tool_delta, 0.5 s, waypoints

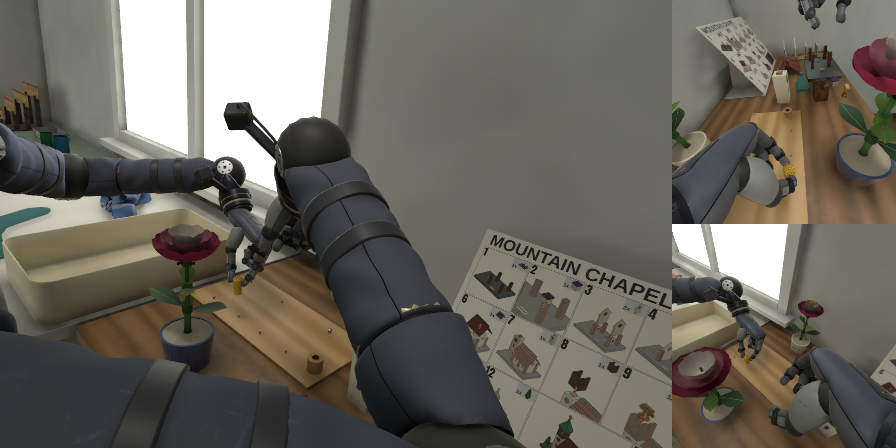R -65 252 554, -42 89 18, 40 0 92, 18, tips 15 23 124, 15 70 126, 6 44 74, -10 40 66, -21 39 59. L -144 405 743, -18 89 -42, -92 0 39, 5, tips 15 -32 124, 16 -60 124, 7 -44 67, -10 -40 59, -21 -40 53. Camera 503, 4 35 94, 99 -11 0

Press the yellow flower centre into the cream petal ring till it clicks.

R500500500500500500501t500500500i500500500m500500499r500500500l500500499 L583500421501500500495t500493498i501507498m500500496r499498497l500500499
